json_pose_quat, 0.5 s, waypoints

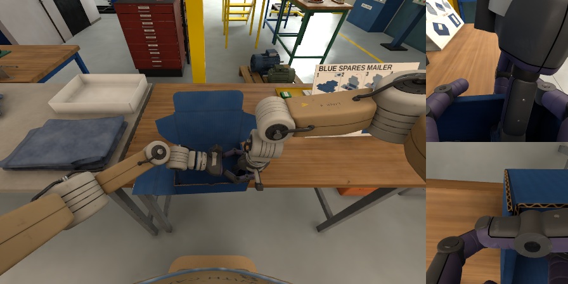R 413 -120 37, 25 0 -97, -2 100 0, 7, tips 0 0 145, 0 23 145. L 412 -119 83, 1 -98 -20, -100 -1 0, 64, tips 0 41 146, 0 -40 147. Base. Head 0 49. Camera 96 1 566, 66 0 -75, 0 -100 0
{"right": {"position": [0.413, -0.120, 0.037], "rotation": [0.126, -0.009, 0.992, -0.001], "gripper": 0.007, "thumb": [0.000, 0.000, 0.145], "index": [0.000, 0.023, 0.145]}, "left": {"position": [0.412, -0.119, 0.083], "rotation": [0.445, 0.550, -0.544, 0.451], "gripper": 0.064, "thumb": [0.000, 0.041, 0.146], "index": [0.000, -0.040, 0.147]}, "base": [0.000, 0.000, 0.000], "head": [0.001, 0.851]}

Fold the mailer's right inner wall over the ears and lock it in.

{"right": {"position": [0.412, -0.120, 0.037], "rotation": [0.126, -0.009, 0.992, 0.000], "gripper": 0.021, "thumb": [0.000, -0.014, 0.145], "index": [0.000, 0.032, 0.145]}, "left": {"position": [0.412, -0.085, 0.108], "rotation": [0.444, 0.551, -0.544, 0.452], "thumb": [0.000, 0.039, 0.147]}}
